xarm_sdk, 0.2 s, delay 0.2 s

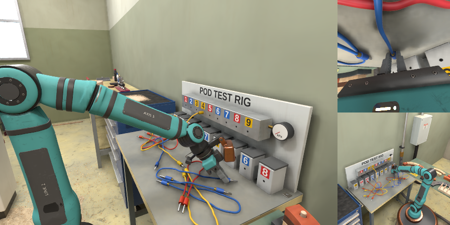R 543 -311 18, 34 -51 -79, 83 56 0, 14. Camera -59 -607 479, 68 68 -28, 70 -71 -2
arm.set_servo_cartesian([542.9, -311.0, 17.9, -179.7, 37.9, 124.2])
arm.set_gripper_position(111)

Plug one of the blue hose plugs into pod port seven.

arm.set_servo_cartesian([523.1, -274.8, 102.6, -182.8, 39.0, 128.9])
arm.set_gripper_position(0)
